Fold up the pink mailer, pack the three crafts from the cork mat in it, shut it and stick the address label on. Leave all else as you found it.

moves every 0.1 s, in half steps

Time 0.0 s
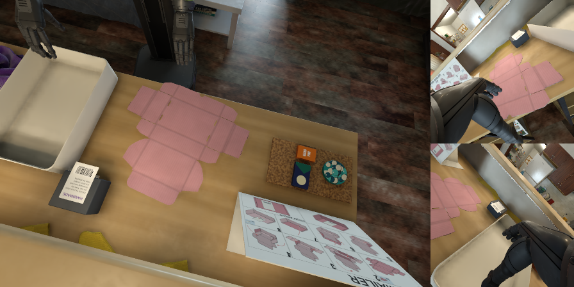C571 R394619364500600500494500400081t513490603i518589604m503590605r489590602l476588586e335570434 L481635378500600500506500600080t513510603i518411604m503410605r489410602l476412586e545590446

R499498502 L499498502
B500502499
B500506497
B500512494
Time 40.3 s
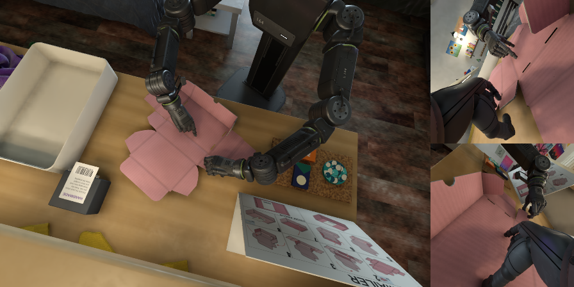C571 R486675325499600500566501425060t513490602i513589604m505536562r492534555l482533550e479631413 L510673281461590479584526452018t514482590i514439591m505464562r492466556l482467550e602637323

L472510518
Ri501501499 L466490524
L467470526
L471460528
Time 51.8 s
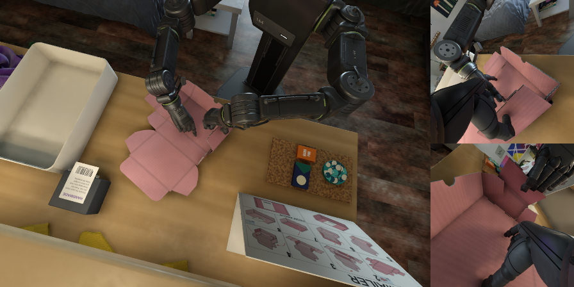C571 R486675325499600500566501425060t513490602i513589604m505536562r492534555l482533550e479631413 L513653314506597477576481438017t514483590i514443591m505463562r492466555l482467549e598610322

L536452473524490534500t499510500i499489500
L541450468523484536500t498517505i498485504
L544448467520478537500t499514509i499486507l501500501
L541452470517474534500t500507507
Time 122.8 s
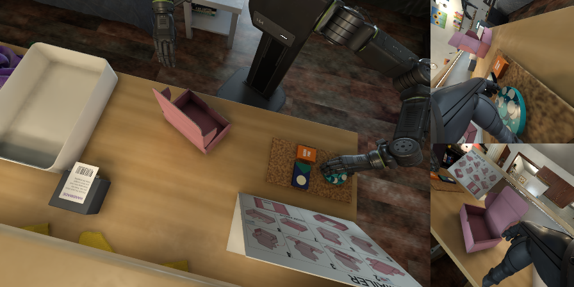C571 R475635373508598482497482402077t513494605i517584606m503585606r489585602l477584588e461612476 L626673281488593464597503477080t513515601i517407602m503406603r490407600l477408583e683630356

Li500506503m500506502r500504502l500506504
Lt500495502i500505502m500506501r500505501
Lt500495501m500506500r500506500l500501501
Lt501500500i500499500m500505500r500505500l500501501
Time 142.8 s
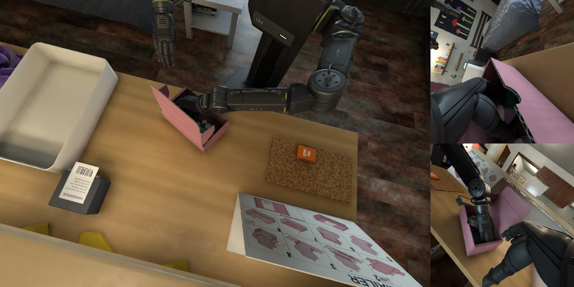C571 R475636373508598482497482402077t513494605i517584606m503585606r489585602l477584588e462612476 L486673336472593475574505433067t513501604i517422606m504419605r489421602l477420590e586613327

L506470500m500502501
L511440500t500503500i500496499m500498500r500496500l500497499
L522408499t500509499i500491499m500492500r500493500l500493497e525452496
L539396497t500510499m500490500r500491500e543438494
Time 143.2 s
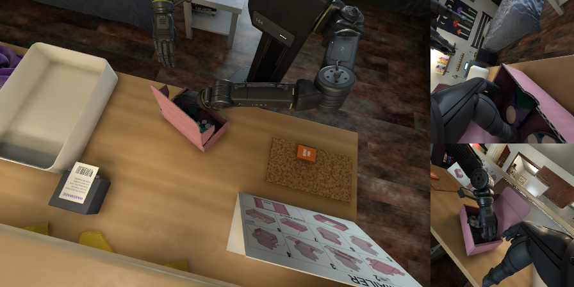C571 R475636373509598482497482402077t513494605i517584606m503585606r489585602l477584588e462612476 L488663336472592475574504433078t513506604i518415605m504415605r489416602l477416588e588608326

L571418486500494500500i500494499r500493500l500495497
L603452474500490500500i500497499
L626484463500486500500
L636498460501484498500e628484483
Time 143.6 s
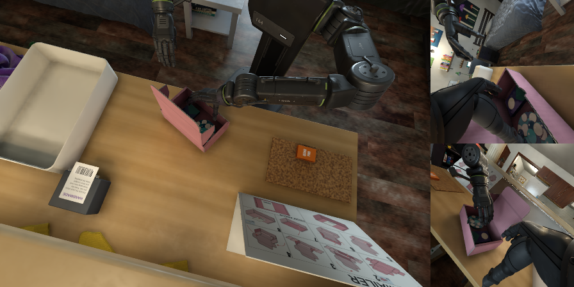C571 R475636373509598482497482402077t513494605i517584606m503585606r489585602l477584588e462612476 L505655331473592473578505438080t513510603i518411604m504410605r489410602l477413586e603600323

L636504460501484498500e629490492
L635504462501484498500e630498499
L635504462501484498500e634508506
L635504462501484498500e633518515
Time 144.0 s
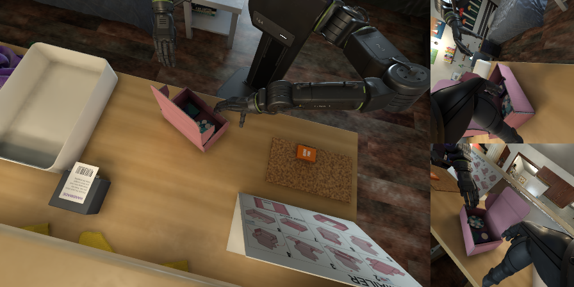C571 R475635373509598482497482402077t513494605i517584606m503585606r489585602l477584588e462612476 L527655324475592470584505445080t513511603i518411604m504410605r489410602l477412586e626599322

L636504460501484498500e632528523
L636504460501482498500e629536532
L636504460501482498500
L635504462501482498500
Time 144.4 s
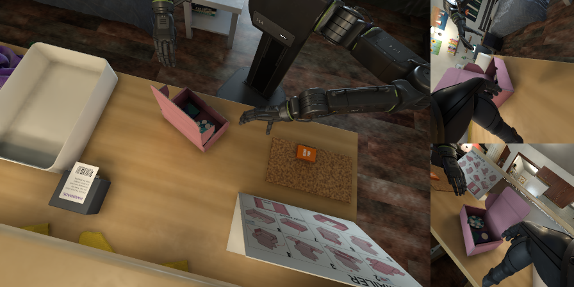C571 R475636373509598482497482402077t513494605i517584606m503585606r489585602l477584588e462612476 L550656317478592468589505454080t513511603i518411604m504410605r489410602l477412586e649604327

L635504462501484498500
L635504462501484498500
L636504460501484498500
L635504462501484498500
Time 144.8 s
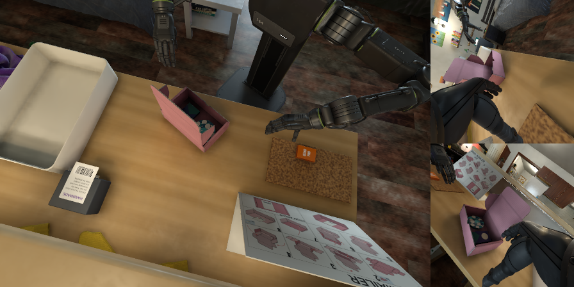C571 R475635373508598482497482402077t513494605i517584606m503585606r489585602l477584588e462612476 L573656310481592466593505463080t513511603i518411604m504410605r489410602l477412586e669616338

L634504460501484498500
L631504461501484498500e558566574
L624504464501484498500e544562567
L607504469499486497500e533552557
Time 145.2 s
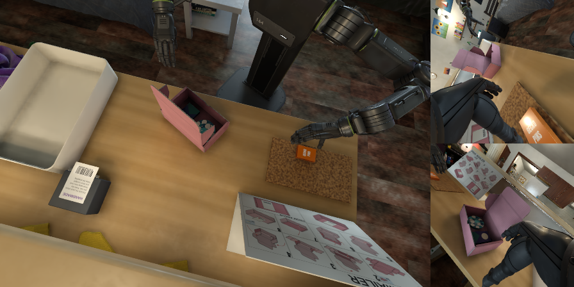C571 R475635373508598482497482402077t513494605i517584606m503585606r489585602l477584588e462612476 L595657303485592465596505471080t513511603i518411604m504410605r489410602l477412586e681628352

L573504480
hold
L511500498501498498500
hold
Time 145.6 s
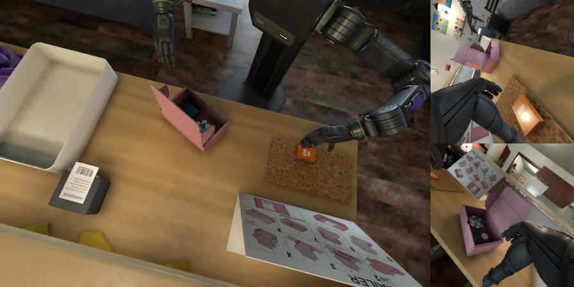C571 R475635373508598482497482402077t513494605i517584606m503585606r489585602l477584588e462612476 L601657301486592464596504474080t513511603i518411604m504410605r489410602l477412586e683632356

hold
L501518498
L499538496
L498554493
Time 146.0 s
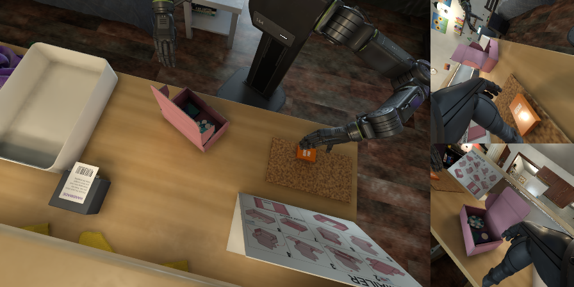C571 R475635373508598482497482402077t513494605i517584606m503585606r489585602l477584588e462612476 L601661300487593465597504474080t513511603i518411604m504410605r489410602l477412586e683632356

L498558493t500498501m500503500r500502500
L498558493i500499500m500501500l500501501
L498554495t500493502i500502501m500502500
L499536497t500499500
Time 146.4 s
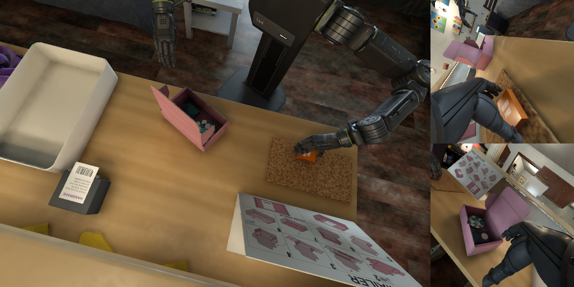C571 R475635373508598482497482402077t513494605i517584606m503585606r489585602l477584588e462612476 L601671299487593465597504474080t513507604i518411604m504412605r489412602l477413586e683631356

L500518500
hold
Lt500496500i500502500m500503500r500503500l500502501
Lt500493501i500505501m500505500r500505500l500504502
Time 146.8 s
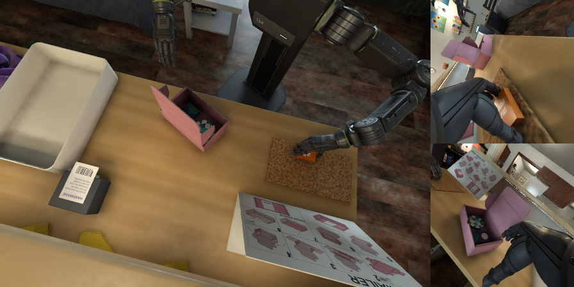C571 R475635373508598482497482402077t513494605i517584606m503585606r489585602l477584588e462612476 L601672299487593465597504474078t513505604i517415605m504414605r489414602l477415587e683631356

L499498502500502500500t500493501i500505500
Lt500494500i500505500m500505500r500505500l500499500
Li500504500m500505500r500505500
Lt500499500i500502500m500505500r500505500l500499500
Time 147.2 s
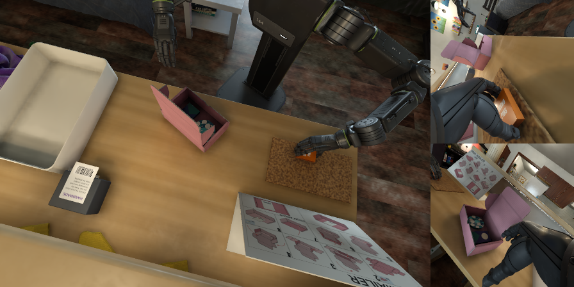C571 R475635373508598482497482402077t513494605i517584606m503585606r489585602l477584588e462612476 L601672299486593465596504473068t513500604i517420605m504420605r489420602l477416588e683631356

Lt500498500i500501500m499500500r500505500l500505502
Lt500491501i500503501m499500500l500508503
Lt500484501i500506501m500502500
Lt500483500i500509501m500504500
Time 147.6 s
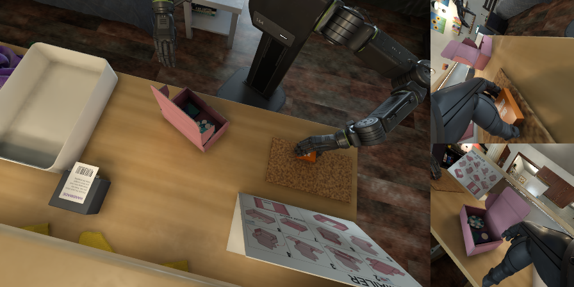C571 R475635373508598482497482402077t513494605i517584606m503585606r489585602l477584588e462612476 L601672299486593465596504473066t513498605i517420606m503419605r489424602l477423590e683631356

Lm500505500l500501501
hold
Lt501486500
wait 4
L499498504
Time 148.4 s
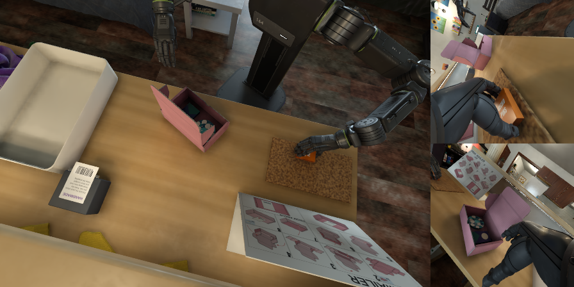C571 R475635373508598482497482402077t513494605i517584606m503585606r489585602l477584588e462612476 L601672299486593465596504473065t512497605i518420606m503419605r489424602l477424591e683631356

hold
hold
hold
L498472506
L488448509500502500500
